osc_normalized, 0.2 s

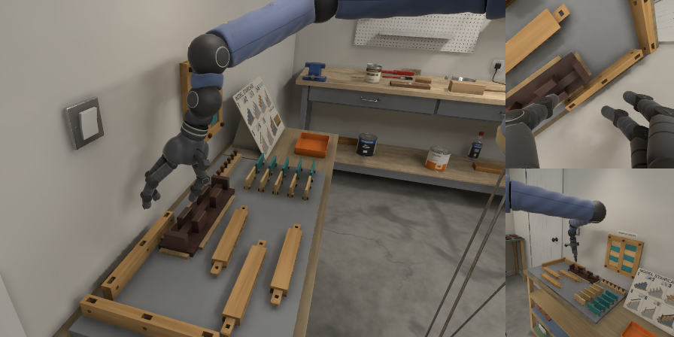R 875 8 175, 32 13 -94, 56 77 30, 93, tips 0 -66 177, 15 68 178, -15 32 178. Base. Camera 492 643 637, 23 -85 -46, -96 -28 4

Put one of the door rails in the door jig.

[-0.032, 0.062, 0.017, 0.051, 0.052, -0.220, 0.01, 0.000, 0.007, -0.005, 0.000, -0.020, -0.011, 0.000, -0.014, 0.010, 0.000, 0.000, 0.000]
